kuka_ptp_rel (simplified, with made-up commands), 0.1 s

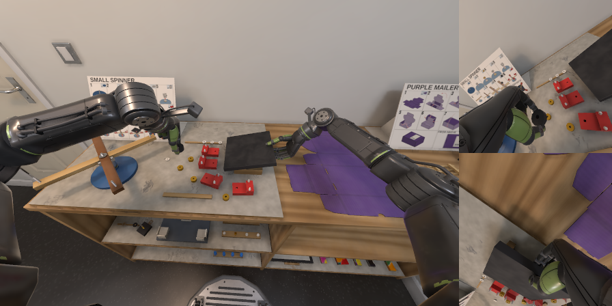R joints 74 37 -71 61 110 -76 111, 603 -139 84, 5 97 -25, -1 -25 -97, 13, tips 10 31 124, 17 58 125, 3 59 125, -13 59 120, -27 60 109. L joints 96 51 -80 121 64 -93 76, 474 194 184, 0 0 -100, -98 -18 0, 15, tips 15 -26 124, 15 -67 126, 7 -45 62, -10 -43 56, -22 -41 51. Torso joints 381. Base. Head 3 44. Camera 106 4 514, 72 4 -69, 5 -100 0

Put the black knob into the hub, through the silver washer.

R: PTP_REL {A1 -0.79, A2 -0.21, A3 0.04, A4 -0.49, A5 -0.18, A6 0.50, A7 -0.72}
R: GRIP(0.0)
R: SET_ring({ring_x 0.1, ring_y 1.1, ring_z 0.3})
R: SET_little({little_x 2.0, little_y -0.7, little_z 0.1})
L: GRIP(0.4)
